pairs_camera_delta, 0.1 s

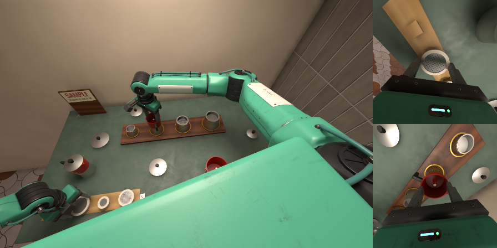R -173 -39 725, 0 57 82, -86 -42 29, 60. L -452 341 598, 0 57 82, 52 -70 49, 74. Base. Camera 719, 0 -57 -82

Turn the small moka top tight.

R: position x=+1 y=+11 z=+14 rotation rx=+0.0 ry=+13.2 rz=+18.8 grip=-1 | L: position x=+0 y=+0 z=+0 grip=-9 | base forward=+0 left=+0 turn_left=+0.0
